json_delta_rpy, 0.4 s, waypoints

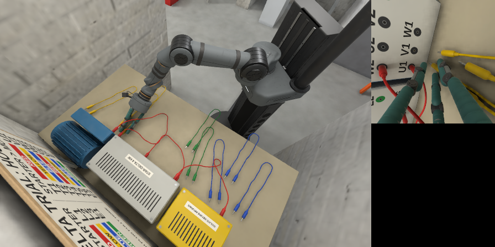R 787 91 24, 68 46 -57, 25 -88 -41, 30. Base. Camera 586 518 831, -13 -43 -90, -97 25 3

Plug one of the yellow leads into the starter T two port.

{"arm": {"position": {"x": 0.3, "y": 0.1, "z": -4.5}, "rotation": {"roll": -0.3, "pitch": 0.2, "yaw": -0.1}, "grip": 0.00}}
